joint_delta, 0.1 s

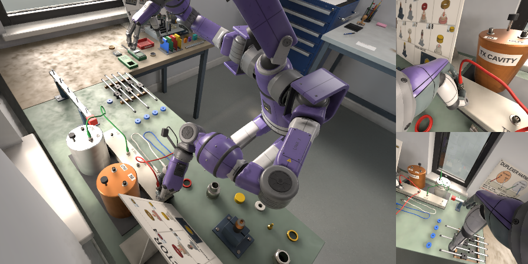R joints 128 72 -48 111 -87 96 -146, 472 -292 315, -2 14 -99, 99 14 0, 96, tips 15 -12 123, 21 106 124, 4 106 125, -13 107 122. L joints 110 38 -87 110 31 -100 146, 602 147 37, 46 -20 -87, -39 -92 0, 10, tips 17 -29 107, 18 -64 108, 7 -44 67, -10 -42 59. Torso joints 280. Base. Camera 713 503 720, -38 -57 -73, -88 45 11

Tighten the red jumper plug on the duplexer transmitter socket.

R499501500500500499499500t500500500 L521478499464554476476500t500500500i500500500m500500501r500500501 B500500500
